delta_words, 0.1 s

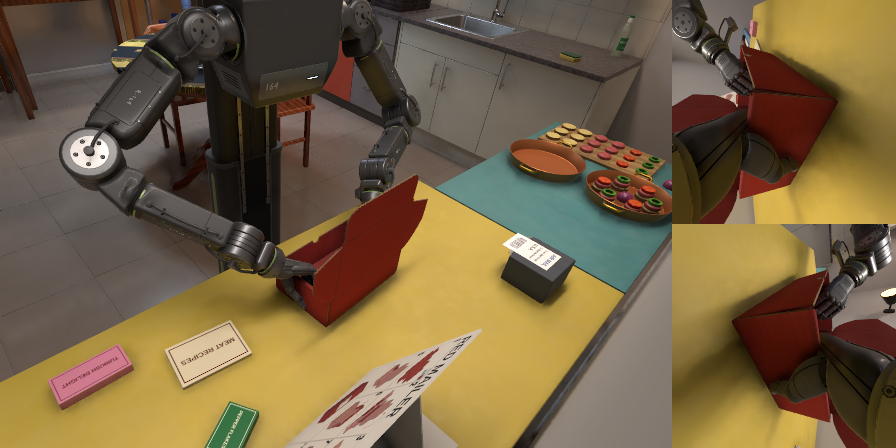R -5 696 633, 40 83 -39, 68 2 73, 3, tips 13 29 105, 18 44 105, 5 45 105, -10 45 102, -24 44 93. L 147 694 800, 43 82 -37, 67 -1 75, 4, tips 13 -26 104, 20 -42 105, 4 -43 105, -11 -43 102, -23 -43 92. Base. Camera 718, 5 61 79, 100 -8 0

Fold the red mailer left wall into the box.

R right 1 down 6 away 1 ccw 1 tipright 2 close 3t505539477i498482491m500490495r501495498l501497499 L down 10 near 1 tipnear 1 close 4t502475489i497510495m500505497r501504498l501502499 B500500500
